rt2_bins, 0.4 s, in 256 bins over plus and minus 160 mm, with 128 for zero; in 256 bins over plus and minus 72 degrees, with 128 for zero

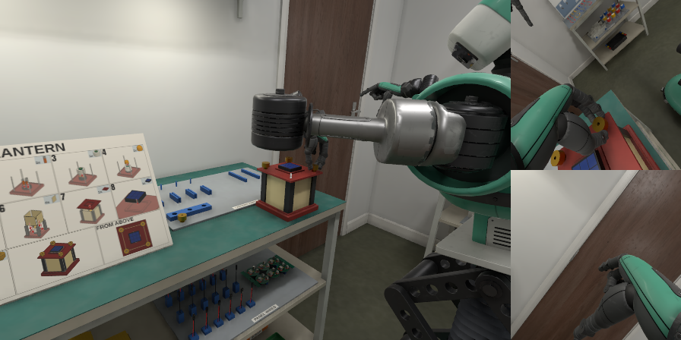R 564 -383 329, 65 0 -76, 76 -1 65, 72, tips 16 -12 123, 15 106 123, 6 44 74, -10 40 66, -21 39 59. L 473 50 157, 0 -1 -100, 6 100 -1, 19, tips 16 -27 124, 24 -61 127, 6 -60 126, -10 -43 56, -22 -42 51. Base. Camera -97 763 416, 74 -60 -30, -62 -78 4

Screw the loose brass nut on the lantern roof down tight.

0 128 128 128 128 128 128 65 128 128 128 128 128 128 128 128 128 128 128 128 128 128 128 128 128 128 128 128 128 168 127 134 128 128 119 127 128 119 128 128 128 130 128 129 129 128 128 128
